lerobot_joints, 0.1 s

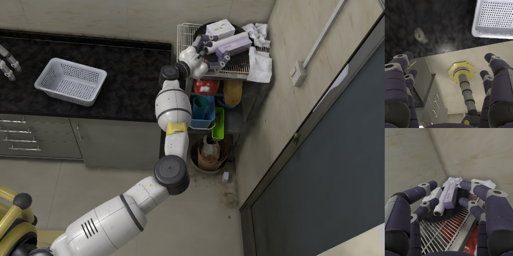R joints 103 32 -104 65 -162 53 19, 1196 -502 412, 93 -36 -9, -37 -86 -35, 64, tips 29 -45 234, 29 45 234, -29 45 234, -29 -45 234. L joints 128 52 -109 99 -66 98 -32, 650 429 300, 0 0 -100, 21 -98 0, 202, tips 29 117 235, 29 -117 235, -29 -117 235, -29 117 235. Torso joints 478. Camera -25 -740 1553, 54 12 -83, 39 -91 12
{"right_j1.pos": 103.2, "right_j2.pos": 32.2, "right_j3.pos": -103.7, "right_j4.pos": 65.2, "right_j5.pos": -162.1, "right_j6.pos": 52.6, "right_j7.pos": 18.8, "right_grip.pos": 32, "right_thumb_x.pos": 29.5, "right_thumb_y.pos": -45.0, "right_thumb_z.pos": 234.3, "right_index_x.pos": 29.5, "right_index_y.pos": 44.6, "right_index_z.pos": 234.3, "right_middle_x.pos": -29.5, "right_middle_y.pos": 44.6, "right_middle_z.pos": 234.1, "right_ring_x.pos": -29.5, "right_ring_y.pos": -44.6, "right_ring_z.pos": 234.3, "left_j1.pos": 128.2, "left_j2.pos": 51.8, "left_j3.pos": -108.8, "left_j4.pos": 99.3, "left_j5.pos": -65.9, "left_j6.pos": 98.1, "left_j7.pos": -32.4, "left_grip.pos": 100, "left_thumb_x.pos": 29.5, "left_thumb_y.pos": 116.8, "left_thumb_z.pos": 234.5, "left_index_x.pos": 29.5, "left_index_y.pos": -116.7, "left_index_z.pos": 234.6, "left_middle_x.pos": -29.5, "left_middle_y.pos": -116.7, "left_middle_z.pos": 234.6, "left_ring_x.pos": -29.5, "left_ring_y.pos": 116.9, "left_ring_z.pos": 234.5, "t1.pos": 477.6}

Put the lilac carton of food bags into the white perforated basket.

{"right_j1.pos": 102.2, "right_j2.pos": 26.1, "right_j3.pos": -105.4, "right_j4.pos": 54.6, "right_j5.pos": -160.6, "right_j6.pos": 47.5, "right_j7.pos": 12.4, "right_grip.pos": 32, "right_thumb_x.pos": 29.5, "right_thumb_y.pos": -45.0, "right_thumb_z.pos": 234.4, "right_index_x.pos": 29.5, "right_index_y.pos": 45.1, "right_index_z.pos": 234.2, "right_middle_x.pos": -29.5, "right_middle_y.pos": 44.9, "right_middle_z.pos": 234.2, "right_ring_x.pos": -29.5, "right_ring_y.pos": -45.0, "right_ring_z.pos": 234.1, "left_j1.pos": 128.2, "left_j2.pos": 52.0, "left_j3.pos": -108.7, "left_j4.pos": 99.4, "left_j5.pos": -65.9, "left_j6.pos": 97.9, "left_j7.pos": -32.5, "left_grip.pos": 100, "left_thumb_x.pos": 29.5, "left_thumb_y.pos": 116.8, "left_thumb_z.pos": 234.5, "left_index_x.pos": 29.5, "left_index_y.pos": -116.7, "left_index_z.pos": 234.6, "left_middle_x.pos": -29.5, "left_middle_y.pos": -116.7, "left_middle_z.pos": 234.6, "left_ring_x.pos": -29.5, "left_ring_y.pos": 116.9, "left_ring_z.pos": 234.5, "t1.pos": 477.7}
